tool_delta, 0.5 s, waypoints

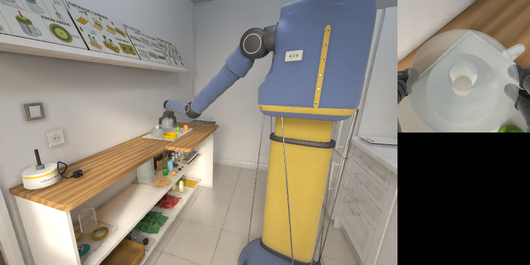R -329 393 1883, -23 76 61, 94 2 33, 126, tips 0 -76 177, 15 72 178, -15 73 178. Base. Camera 1328, 0 26 97, 100 0 0

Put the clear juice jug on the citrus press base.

R500460422500500499485t500516502i500486501m500486501 B500500500
